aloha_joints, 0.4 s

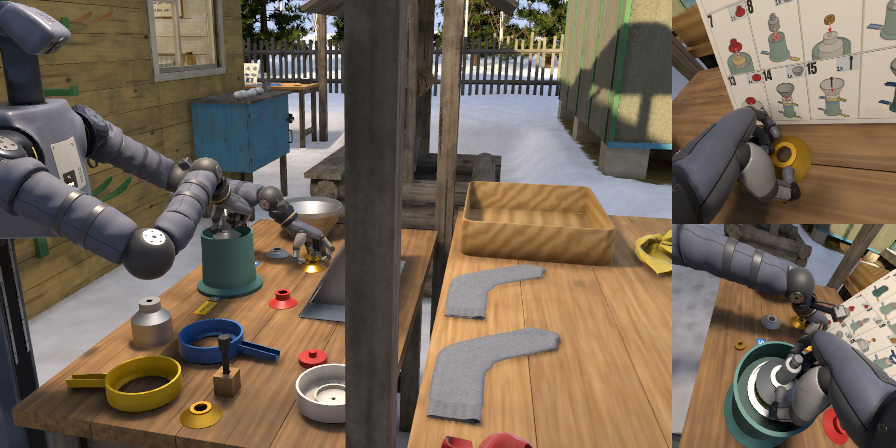R joints 60 12 -70 104 54 -67 42, 434 145 151, -22 22 -95, 68 73 2, 18, tips 16 23 107, 17 69 108, 6 44 65, -10 42 57, -22 41 52. L joints 43 42 -52 80 42 -48 51, 654 257 11, 7 -30 -95, -98 -20 0, 27, tips 16 -18 107, 16 -76 108, 6 -44 74, -10 -40 66, -22 -39 60. Torso joints 640. Base. Camera 669 -1314 614, 3 96 -29, 100 -3 -1
[0.750, 0.733, -0.904, 1.394, 0.734, -0.842, 0.892, 0.28, 0.016, -0.018, 0.107, 0.016, -0.076, 0.108, 0.006, -0.044, 0.074, -0.010, -0.040, 0.066, -0.022, -0.039, 0.060, 1.049, 0.215, -1.224, 1.812, 0.941, -1.177, 0.728, 0.19, 0.016, 0.023, 0.107, 0.017, 0.069, 0.108, 0.006, 0.044, 0.065, -0.010, 0.042, 0.057, -0.022, 0.041, 0.052, 0.640, 0.000, 0.000, 0.000]

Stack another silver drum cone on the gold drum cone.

[0.750, 0.733, -0.904, 1.395, 0.734, -0.843, 0.893, 0.28, 0.015, -0.018, 0.107, 0.016, -0.076, 0.108, 0.006, -0.044, 0.074, -0.010, -0.040, 0.066, -0.021, -0.039, 0.059, 1.028, 0.218, -1.236, 1.803, 0.921, -1.156, 0.719, 0.03, 0.016, 0.026, 0.105, 0.018, 0.063, 0.106, 0.006, 0.045, 0.064, -0.010, 0.043, 0.057, -0.022, 0.041, 0.052, 0.640, 0.000, 0.000, 0.000]
